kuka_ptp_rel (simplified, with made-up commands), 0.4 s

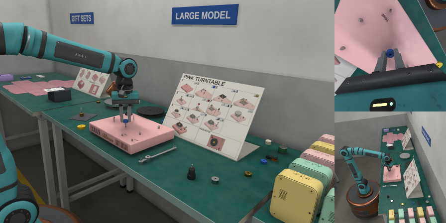R joints -37 -13 119 0 73 -66, 424 274 92, 0 0 -100, -97 -23 0, 21. Base. Camera 579 -756 460, 2 95 -30, 100 -1 3

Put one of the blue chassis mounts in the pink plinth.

PTP_REL {A1 -0.04, A2 0.45, A3 1.61, A4 0.00, A5 -2.06, A6 0.04}
GRIP(0.2)
